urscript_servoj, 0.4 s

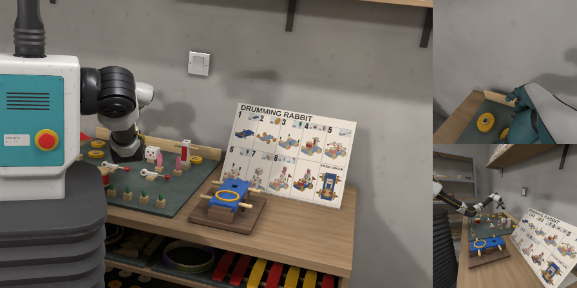R joints 44 12 74 24 -66 38, 705 -260 144, 30 57 -76, 89 -46 0, 58, tips 15 -3 125, 16 96 126, 7 43 74, -10 40 66, -21 39 60. Torso joints 343. Base. Camera -1136 -70 690, 90 -29 -32, -28 -96 9
servoj([0.7730, 0.2024, 1.2872, 0.4158, -1.1448, 0.6674])
rq_move(102)
set_thumb([0.015, -0.003, 0.125])
set_index([0.016, 0.096, 0.126])
set_middle([0.007, 0.043, 0.074])
set_ring([-0.010, 0.040, 0.066])
set_little([-0.021, 0.039, 0.060])
set_torso([0.343])
set_base([0.000, 0.000, 0.0000])

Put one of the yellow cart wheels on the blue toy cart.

servoj([0.7048, 0.2043, 1.1495, 0.4535, -0.9495, 0.5917])
rq_move(169)
set_thumb([0.015, 0.011, 0.125])
set_index([0.016, 0.080, 0.125])
set_middle([0.007, 0.043, 0.073])
set_ring([-0.010, 0.040, 0.065])
set_little([-0.021, 0.039, 0.059])
set_base([0.000, 0.000, 0.0003])
